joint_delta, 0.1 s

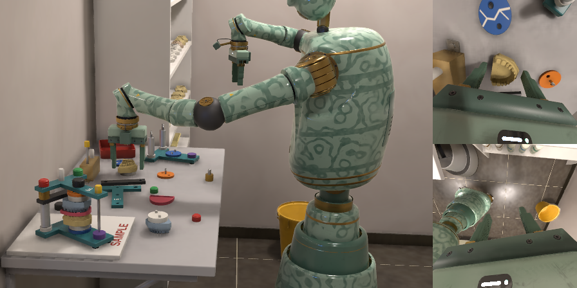R joints 98 73 -76 116 142 -127 60, 413 -355 1047, 0 1 -100, 48 -88 -1, 60. L joints 75 28 -59 58 101 -115 -18, 617 275 880, 0 0 -100, -98 -18 0, 74. Torso joints 307. Base. Camera -66 2020 1486, 22 -94 -28, -97 -24 3

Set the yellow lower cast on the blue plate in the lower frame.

L497498500496494507495500 B500500500
